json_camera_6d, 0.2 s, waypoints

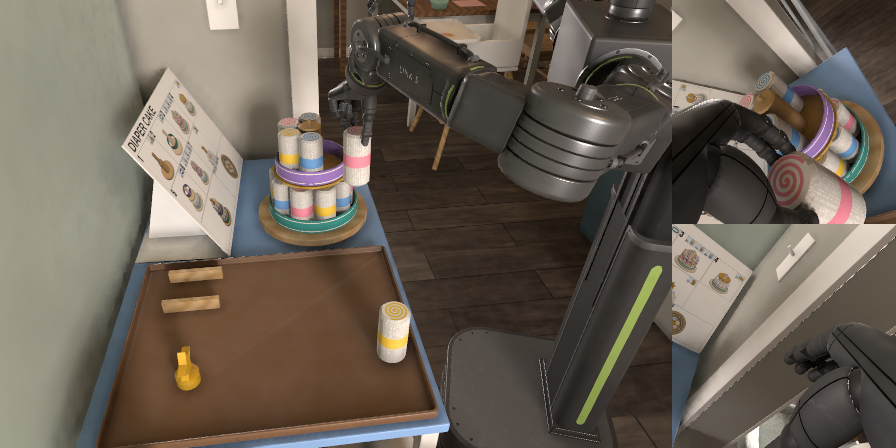R 128 -480 1126, -24 75 61, -94 -33 3, 81, tips 13 -10 103, 18 89 104, 3 89 105, -11 90 102, -24 88 86. L 38 -157 835, 1 81 58, 39 53 -75, 42, tips 12 -12 104, 20 -65 105, 5 -66 105, -8 -35 48, -18 -35 43. Base. Camera 1447, 0 -81 -59
{"right": {"position": [0.128, -0.480, 1.126], "rotation": [-0.227, 0.572, -0.788, -0.943, -0.333, 0.030], "gripper": 0.081, "thumb": [0.013, -0.010, 0.103], "index": [0.018, 0.089, 0.104], "middle": [0.003, 0.089, 0.105], "ring": [-0.011, 0.090, 0.102], "little": [-0.024, 0.088, 0.086]}, "left": {"position": [0.038, -0.157, 0.835], "rotation": [0.919, -0.234, 0.317, 0.394, 0.531, -0.750], "gripper": 0.042, "thumb": [0.012, -0.012, 0.104], "index": [0.020, -0.065, 0.105], "middle": [0.005, -0.066, 0.105], "ring": [-0.008, -0.035, 0.048], "little": [-0.018, -0.035, 0.043]}, "base": [0.000, 0.000, 0.000]}

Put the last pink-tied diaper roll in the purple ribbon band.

{"right": {"position": [0.128, -0.480, 1.126], "rotation": [-0.227, 0.571, -0.789, -0.943, -0.332, 0.030], "gripper": 0.081, "thumb": [0.013, -0.010, 0.103], "index": [0.018, 0.089, 0.104], "middle": [0.003, 0.089, 0.105], "ring": [-0.011, 0.090, 0.102], "little": [-0.024, 0.088, 0.086]}, "left": {"position": [0.021, -0.222, 0.854], "rotation": [0.963, -0.164, 0.215, 0.270, 0.564, -0.781], "gripper": 0.027, "thumb": [0.013, -0.024, 0.103], "index": [0.020, -0.058, 0.105], "middle": [0.005, -0.061, 0.104], "ring": [-0.009, -0.035, 0.047], "little": [-0.018, -0.034, 0.043]}, "base": [0.000, 0.000, -0.001]}
